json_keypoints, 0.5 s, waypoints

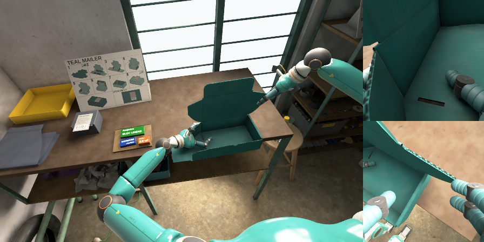R 612 -159 1020, 30 36 -88, 58 -81 -13, 69, tips 0 -44 145, 12 42 147, -12 42 147. L 618 92 842, 41 -87 -28, -91 -34 -25, 53, tips 0 36 145, 12 -35 147, -12 -34 146. Base. Camera 31 228 1562, 69 -3 -72, -11 -99 -7
{"right": {"points": [575.3, -202.4, 1125.6, 585.8, -122.8, 1025.8, 637.5, -194.9, 1013.9], "thumb": [0.0, -44.5, 145.4], "index": [11.5, 42.3, 146.6], "middle": [-11.5, 41.9, 146.8]}, "left": {"points": [569.4, 196.5, 875.7, 584.8, 79.6, 832.9, 651.4, 104.7, 851.1], "thumb": [0.0, 36.4, 144.5], "index": [11.5, -34.7, 147.0], "middle": [-11.5, -33.6, 146.5]}, "base": [0.0, 0.0, 0.000]}

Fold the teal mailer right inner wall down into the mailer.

{"right": {"points": [635.4, -205.3, 1126.4, 612.3, -125.6, 1028.7, 686.0, -174.6, 1012.7], "thumb": [0.0, -44.2, 145.4], "index": [11.5, 42.6, 146.3], "middle": [-11.5, 42.4, 146.5]}, "left": {"points": [570.4, 197.9, 860.5, 585.2, 82.1, 812.8, 655.2, 108.4, 834.2], "thumb": [0.0, 40.4, 145.5], "index": [11.5, -33.5, 146.9], "middle": [-11.5, -33.7, 146.4]}, "base": [0.1, -0.1, 0.000]}
